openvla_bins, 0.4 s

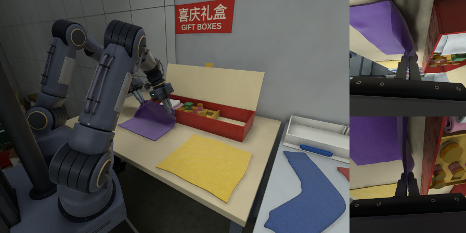R -22 -29 836, 39 88 27, 58 -46 67, 3. L -174 -83 929, 55 83 -12, 72 -40 57, 5. Base. Camera 433, -3 -90 -44

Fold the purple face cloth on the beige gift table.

114 134 117 141 128 125 1 115 135 116 159 165 148 7 128 128 128
